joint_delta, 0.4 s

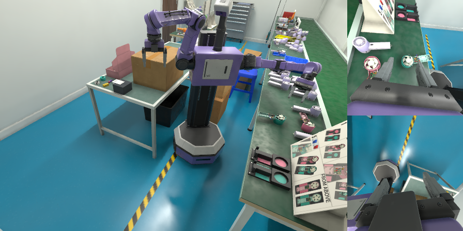R joints 170 -15 -50 94 53 -110 -13, 367 -440 344, 0 0 -100, 0 -100 0, 94. L joints 122 108 76 116 90 85 -58, 443 412 168, 51 -50 -70, -68 -74 3, 61. Torso joints 580. Base. Camera 1293 -445 720, -78 10 -61, 9 99 5

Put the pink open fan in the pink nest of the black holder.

R500500500500500501500500 L456526472442366448611500 B500500500
